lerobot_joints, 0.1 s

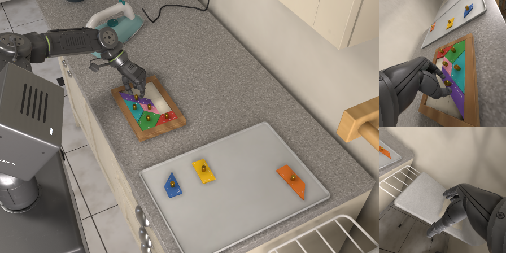R joints -4 113 16 121 92 -58 42, 460 -332 1185, 0 0 -100, 100 0 0, 81, tips 13 -10 103, 18 89 104, 3 90 105, -11 90 102, -24 88 86. L joints 94 95 -114 79 134 -58 -83, 388 545 957, 3 0 -100, -67 74 -2, 14, tips 12 -20 104, 13 -58 105, 5 -35 59, -8 -34 52, -18 -34 46. Torso joints 778. Base. Camera 159 -494 1937, 25 63 -73, 93 -37 0
{"right_j1.pos": -4.1, "right_j2.pos": 112.8, "right_j3.pos": 16.0, "right_j4.pos": 121.1, "right_j5.pos": 91.6, "right_j6.pos": -58.1, "right_j7.pos": 41.9, "right_grip.pos": 100, "right_thumb_x.pos": 12.6, "right_thumb_y.pos": -10.4, "right_thumb_z.pos": 103.3, "right_index_x.pos": 17.7, "right_index_y.pos": 89.0, "right_index_z.pos": 104.3, "right_middle_x.pos": 3.3, "right_middle_y.pos": 89.6, "right_middle_z.pos": 105.3, "right_ring_x.pos": -10.5, "right_ring_y.pos": 89.9, "right_ring_z.pos": 102.2, "right_little_x.pos": -23.7, "right_little_y.pos": 87.8, "right_little_z.pos": 85.8, "left_j1.pos": 94.4, "left_j2.pos": 95.5, "left_j3.pos": -113.7, "left_j4.pos": 79.3, "left_j5.pos": 133.7, "left_j6.pos": -58.3, "left_j7.pos": -82.9, "left_grip.pos": 17, "left_thumb_x.pos": 12.4, "left_thumb_y.pos": -20.3, "left_thumb_z.pos": 104.4, "left_index_x.pos": 12.7, "left_index_y.pos": -58.1, "left_index_z.pos": 105.4, "left_middle_x.pos": 5.4, "left_middle_y.pos": -35.0, "left_middle_z.pos": 58.8, "left_ring_x.pos": -7.9, "left_ring_y.pos": -34.3, "left_ring_z.pos": 52.0, "left_little_x.pos": -18.2, "left_little_y.pos": -34.1, "left_little_z.pos": 46.4, "t1.pos": 777.5, "forward.pos": 0.0, "left.pos": 0.0, "turn_left.pos": 0.0}

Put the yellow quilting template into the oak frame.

{"right_j1.pos": -4.2, "right_j2.pos": 112.8, "right_j3.pos": 16.1, "right_j4.pos": 121.1, "right_j5.pos": 91.6, "right_j6.pos": -58.1, "right_j7.pos": 41.9, "right_grip.pos": 100, "right_thumb_x.pos": 12.5, "right_thumb_y.pos": -10.3, "right_thumb_z.pos": 103.3, "right_index_x.pos": 17.8, "right_index_y.pos": 89.0, "right_index_z.pos": 104.3, "right_middle_x.pos": 3.3, "right_middle_y.pos": 89.6, "right_middle_z.pos": 105.3, "right_ring_x.pos": -10.6, "right_ring_y.pos": 89.9, "right_ring_z.pos": 102.2, "right_little_x.pos": -23.7, "right_little_y.pos": 87.8, "right_little_z.pos": 85.8, "left_j1.pos": 95.3, "left_j2.pos": 96.6, "left_j3.pos": -109.9, "left_j4.pos": 83.4, "left_j5.pos": 129.2, "left_j6.pos": -60.3, "left_j7.pos": -75.9, "left_grip.pos": 18, "left_thumb_x.pos": 12.5, "left_thumb_y.pos": -19.8, "left_thumb_z.pos": 104.4, "left_index_x.pos": 12.2, "left_index_y.pos": -58.6, "left_index_z.pos": 105.4, "left_middle_x.pos": 5.4, "left_middle_y.pos": -35.3, "left_middle_z.pos": 60.0, "left_ring_x.pos": -7.9, "left_ring_y.pos": -34.2, "left_ring_z.pos": 53.5, "left_little_x.pos": -18.2, "left_little_y.pos": -34.1, "left_little_z.pos": 47.4, "t1.pos": 777.5, "forward.pos": 0.0, "left.pos": -0.1, "turn_left.pos": 0.0}
